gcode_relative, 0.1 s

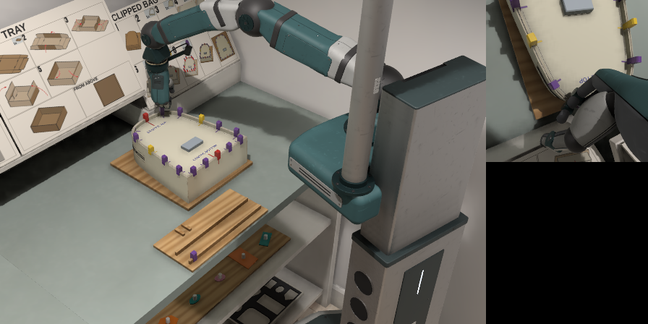R 684 204 915, 44 -41 -80, -58 54 -60, 15, tips 21 9 124, 20 38 112, 5 39 62. Base. Camera -830 993 1979, 65 -46 -60, -57 -82 1

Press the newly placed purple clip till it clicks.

G91 G1 X0.2 Y0.1 Z-2.5 A0.0 B0.0 C0.0 S15.7
M100 (middle) -0.6 0.1 2.1
